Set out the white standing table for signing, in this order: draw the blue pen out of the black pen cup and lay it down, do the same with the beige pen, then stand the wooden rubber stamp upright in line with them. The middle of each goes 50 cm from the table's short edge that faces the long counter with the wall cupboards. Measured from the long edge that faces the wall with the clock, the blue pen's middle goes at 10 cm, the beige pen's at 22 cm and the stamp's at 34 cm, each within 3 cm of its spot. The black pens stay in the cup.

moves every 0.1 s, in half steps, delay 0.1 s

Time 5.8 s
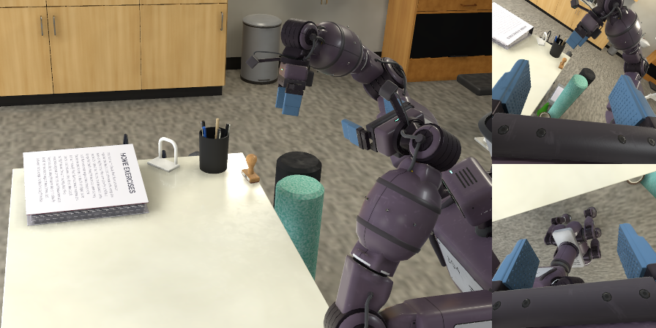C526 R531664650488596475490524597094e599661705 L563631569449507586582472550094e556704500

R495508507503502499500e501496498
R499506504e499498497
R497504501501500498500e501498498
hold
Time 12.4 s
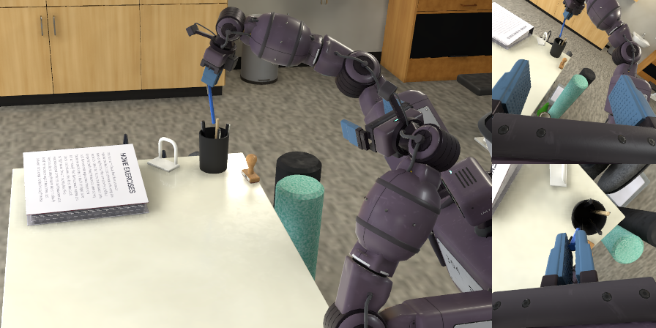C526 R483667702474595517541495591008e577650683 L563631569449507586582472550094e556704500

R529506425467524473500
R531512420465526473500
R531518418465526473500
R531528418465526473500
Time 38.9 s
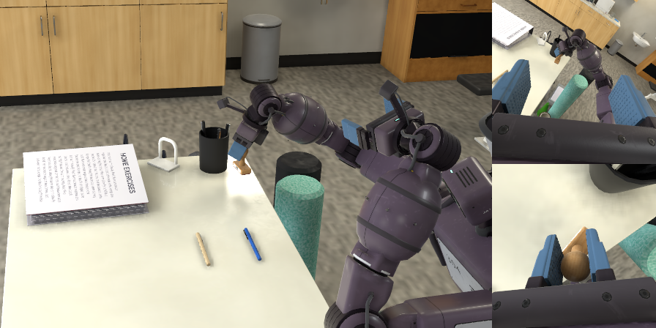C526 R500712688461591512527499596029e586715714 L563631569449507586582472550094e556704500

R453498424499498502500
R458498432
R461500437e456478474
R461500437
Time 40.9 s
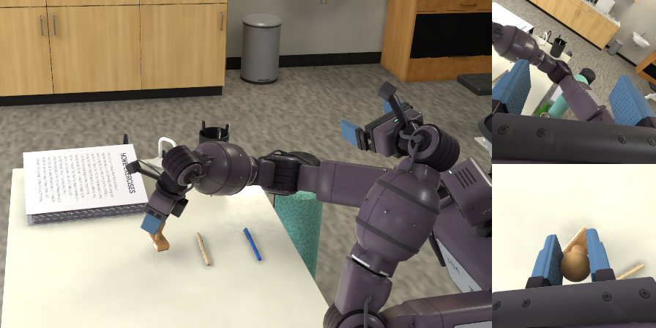C526 R454718601460591510524500597029e531708651 L562631569449507586582472550094e556704500

hold
R498506499
hold
hold
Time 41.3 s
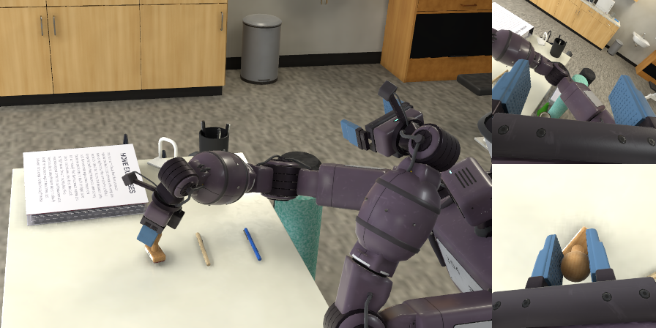C526 R453722598460591510524500597029e530710649 L563631569449507586582472550094e556704500

hold
R500502500
R500506500
R500506500
R500506500
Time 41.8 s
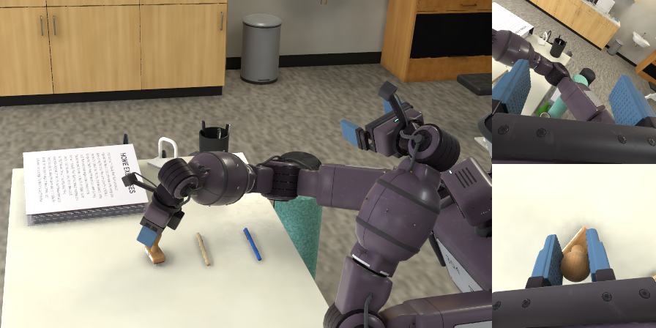C526 R452723598460591510524500597029e530710649 L563631569449507586582472550094e556704500

R500508500
R502510501
R502510501
R500500500
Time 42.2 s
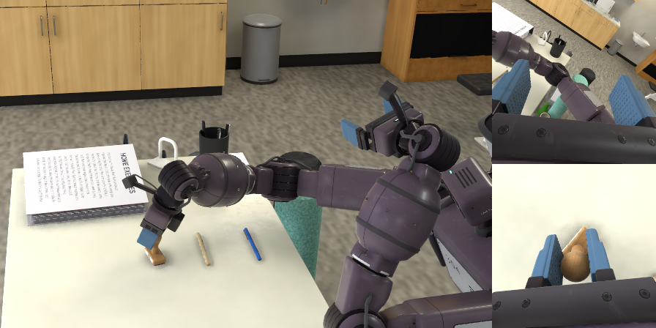C526 R453724598460591509524501597029e530711650 L563631569449507586582472550094e556704500

hold
hold
hold
hold
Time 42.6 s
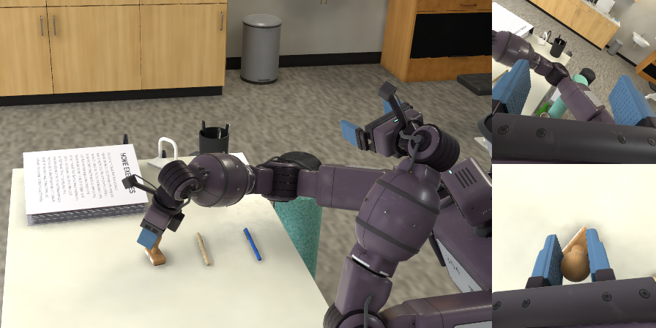C526 R453724598460591510524500597029e530711650 L563631569449507586582472550094e556704500

hold
R499500502500500500531
hold
hold
hold
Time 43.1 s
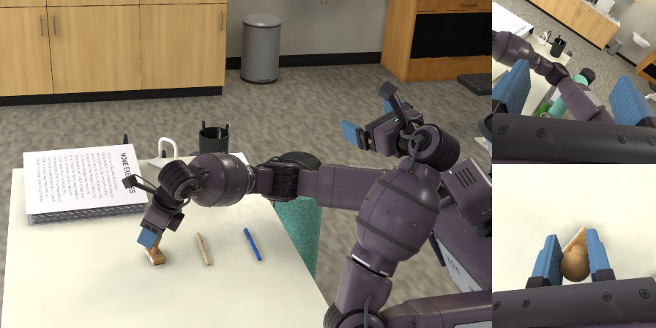C526 R453724599460591509524501597036e530711650 L563631569449507586582472550094e556704500

hold
hold
hold
hold
R503494499
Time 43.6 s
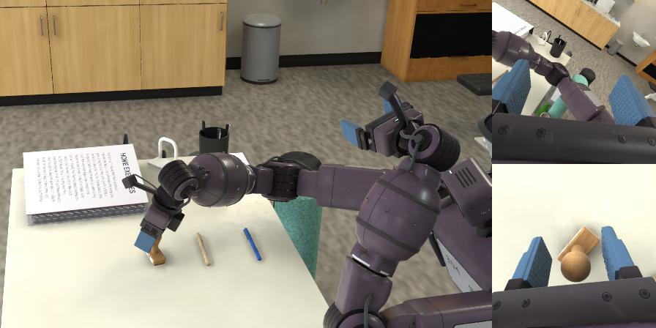C526 R453724599460591510524500597060e530711650 L563631569449507586582472550094e556704500

R508482496
R517462495
R528440493
R541424491
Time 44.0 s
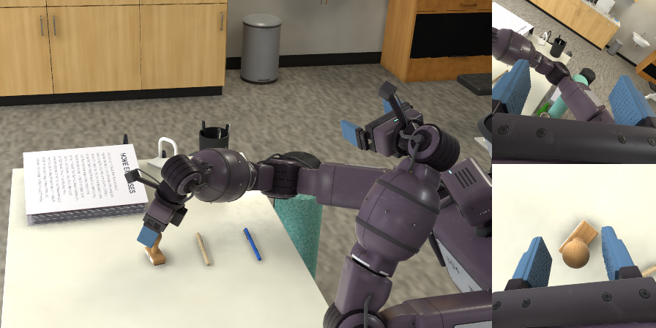C526 R455719598460591509524500597060e530709650 L563631569449507586582472550094e556704500

R554420485e505442517
R563424484e510422527
R572428483e517414529
R569438484500500500500e518424526
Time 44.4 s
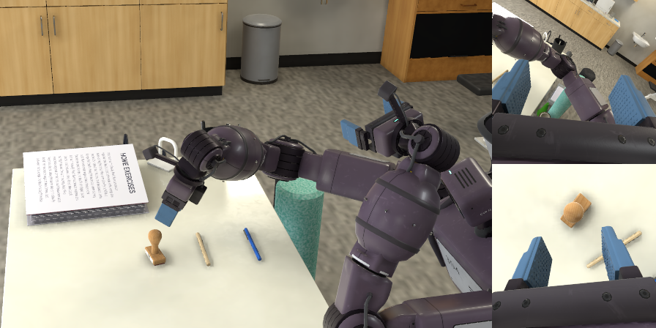C526 R467703595460591510524500597060e531698654 L563631569449507586582472550094e556704500

R551454486e516440516
R530476494501500498500e509462510
R511492498e505480504
hold
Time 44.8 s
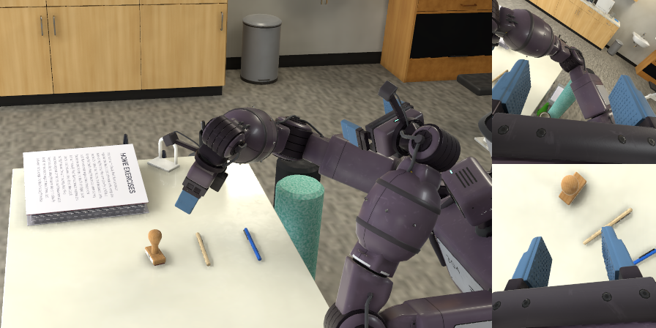C526 R476695593460591510524500597060e535685657 L563631569449507586582472550094e556704500

hold
hold
hold
hold
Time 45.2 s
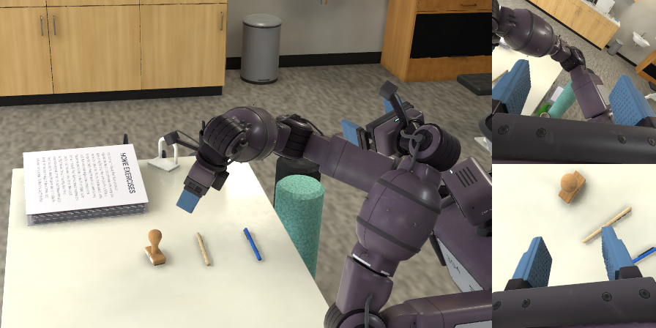C526 R477694593460591510524500597060e535684658 L563631569449507586582472550094e556704500

hold
hold
hold
hold
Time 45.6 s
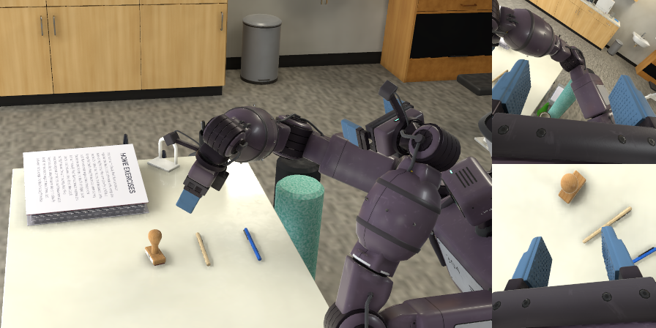C526 R477694593460591510524500597060e535684658 L563631569449507586582472550094e556704500

hold
hold
hold
hold
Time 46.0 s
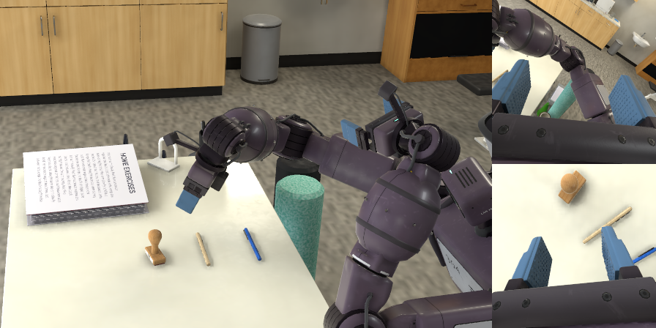C526 R477694593460591510524500597060e535684658 L563631569449507586582472550094e556704500

hold
hold
hold
hold
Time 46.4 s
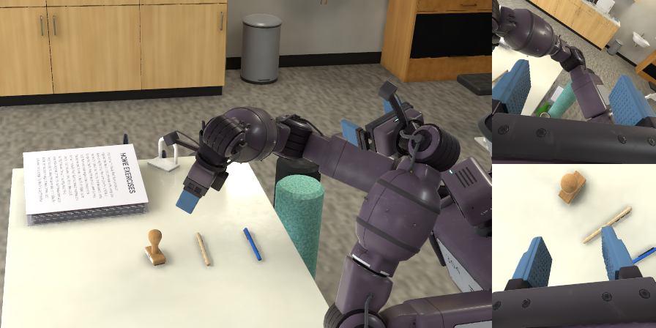C526 R477694593460591510524500597060e535684658 L563631569449507586582472550094e556704500

done
